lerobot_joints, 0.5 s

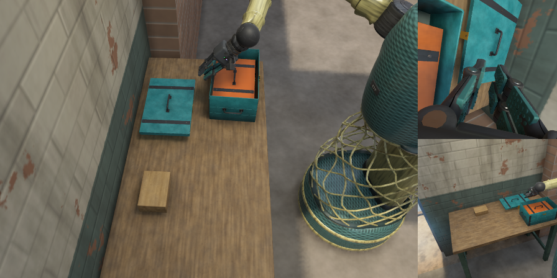R joints 109 51 67 119 53 66 0, 800 -210 196, 68 -5 -73, 71 -18 68, 17. Torso joints 573. Camera 902 853 1191, -6 -59 -81, -99 11 0
{"j1.pos": 109.2, "j2.pos": 51.3, "j3.pos": 67.1, "j4.pos": 118.8, "j5.pos": 52.9, "j6.pos": 66.4, "j7.pos": -0.1, "grip.pos": 16, "t1.pos": 573.5}

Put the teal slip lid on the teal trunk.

{"j1.pos": 104.6, "j2.pos": 40.5, "j3.pos": 66.3, "j4.pos": 102.3, "j5.pos": 55.0, "j6.pos": 62.4, "j7.pos": -5.3, "grip.pos": 16, "t1.pos": 572.9}
